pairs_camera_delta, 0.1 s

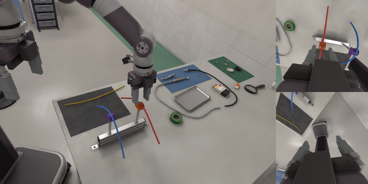R -290 -28 448, -15 72 67, -13 66 -74, 94. L 11 26 682, -5 80 60, -84 30 -45, 42. Camera 1535, 15 -72 -67

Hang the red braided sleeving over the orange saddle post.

R: position x=+0 y=+0 z=+0 rotation rx=+0.0 ry=+0.0 rz=-0.1 | L: position x=-1 y=-28 z=-14 rotation rx=+0.6 ry=-0.3 rz=+0.5
